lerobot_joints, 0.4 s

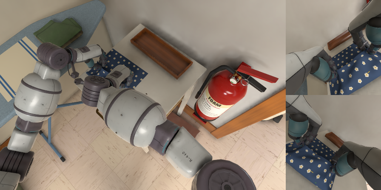R joints 110 0 -97 78 -141 81 -86, 806 243 46, 9 -2 -100, 99 -14 9, 0, tips 22 48 153, 30 67 154, 6 68 155. L joints 61 33 -6 87 45 -75 -13, 853 395 46, 9 -3 -100, -94 31 -10, 1, tips 22 -47 153, 30 -69 154, 6 -69 154. Torso joints 413. Base. Camera 537 -27 782, 32 21 -93, 41 -91 -6
{"right_j1.pos": 109.7, "right_j2.pos": 0.3, "right_j3.pos": -97.3, "right_j4.pos": 77.8, "right_j5.pos": -140.7, "right_j6.pos": 81.3, "right_j7.pos": -86.2, "right_grip.pos": 0, "right_thumb_x.pos": 21.8, "right_thumb_y.pos": 48.3, "right_thumb_z.pos": 153.5, "right_index_x.pos": 30.0, "right_index_y.pos": 67.4, "right_index_z.pos": 154.3, "right_middle_x.pos": 5.7, "right_middle_y.pos": 67.6, "right_middle_z.pos": 154.6, "left_j1.pos": 60.9, "left_j2.pos": 32.6, "left_j3.pos": -6.1, "left_j4.pos": 87.2, "left_j5.pos": 44.7, "left_j6.pos": -74.7, "left_j7.pos": -13.3, "left_grip.pos": 1, "left_thumb_x.pos": 21.6, "left_thumb_y.pos": -47.4, "left_thumb_z.pos": 153.0, "left_index_x.pos": 29.7, "left_index_y.pos": -68.9, "left_index_z.pos": 153.8, "left_middle_x.pos": 5.8, "left_middle_y.pos": -69.0, "left_middle_z.pos": 154.3, "t1.pos": 413.2, "forward.pos": 0.0, "left.pos": 0.0, "turn_left.pos": 0.0}

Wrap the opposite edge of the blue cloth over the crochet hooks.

{"right_j1.pos": 109.7, "right_j2.pos": 0.2, "right_j3.pos": -98.6, "right_j4.pos": 75.0, "right_j5.pos": -143.0, "right_j6.pos": 78.8, "right_j7.pos": -86.5, "right_grip.pos": 6, "right_thumb_x.pos": 21.6, "right_thumb_y.pos": 43.8, "right_thumb_z.pos": 153.4, "right_index_x.pos": 29.7, "right_index_y.pos": 71.6, "right_index_z.pos": 155.1, "right_middle_x.pos": 5.7, "right_middle_y.pos": 72.6, "right_middle_z.pos": 154.6, "left_j1.pos": 62.7, "left_j2.pos": 30.7, "left_j3.pos": -6.8, "left_j4.pos": 83.7, "left_j5.pos": 43.9, "left_j6.pos": -71.0, "left_j7.pos": -14.8, "left_grip.pos": 9, "left_thumb_x.pos": 21.6, "left_thumb_y.pos": -41.4, "left_thumb_z.pos": 153.1, "left_index_x.pos": 29.7, "left_index_y.pos": -74.7, "left_index_z.pos": 154.6, "left_middle_x.pos": 5.8, "left_middle_y.pos": -74.8, "left_middle_z.pos": 154.4, "t1.pos": 413.3, "forward.pos": 0.0, "left.pos": 0.0, "turn_left.pos": 0.0}
